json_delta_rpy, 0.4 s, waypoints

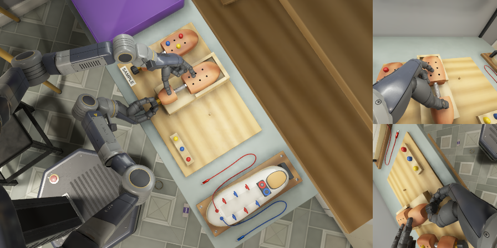R 491 94 62, 99 -5 -16, -16 -48 -86, 24, tips 14 26 124, 24 66 126, 7 66 125, -10 40 62, -21 40 56. L 610 94 100, -3 -67 -75, -100 -4 8, 61, tips 19 6 124, 15 -97 125, 6 -44 74, -10 -40 66, -21 -39 60. Base. Camera 421 -196 1329, 10 13 -99, 83 -56 1

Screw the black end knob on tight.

{"right": {"position": {"x": 0.8, "y": 0.2, "z": 0.0}, "rotation": {"roll": 40.2, "pitch": 0.0, "yaw": -6.9}, "grip": 0.10, "thumb": {"thumb_x": 2.0, "thumb_y": 9.7, "thumb_z": -1.8}, "index": {"index_x": -1.1, "index_y": -6.6, "index_z": -1.8}, "middle": {"middle_x": 0.0, "middle_y": -5.4, "middle_z": -1.9}, "ring": {"ring_x": 0.0, "ring_y": 0.9, "ring_z": -4.5}, "little": {"little_x": -0.3, "little_y": 1.0, "little_z": -3.2}}, "left": {"position": {"x": 0.0, "y": 0.9, "z": -17.8}, "rotation": {"roll": 1.6, "pitch": -1.4, "yaw": -0.5}, "grip": 0.48, "thumb": {"thumb_x": -25.1, "thumb_y": -22.0, "thumb_z": -2.0}, "index": {"index_x": -1.1, "index_y": 2.0, "index_z": 0.8}, "middle": {"middle_x": 0.0, "middle_y": 0.0, "middle_z": 0.1}, "ring": {"ring_x": -0.1, "ring_y": -0.2, "ring_z": 0.0}, "little": {"little_x": 0.4, "little_y": -0.1, "little_z": 0.0}}, "base": {"forward": 0.0, "left": -0.1, "turn_left": 0.0}}
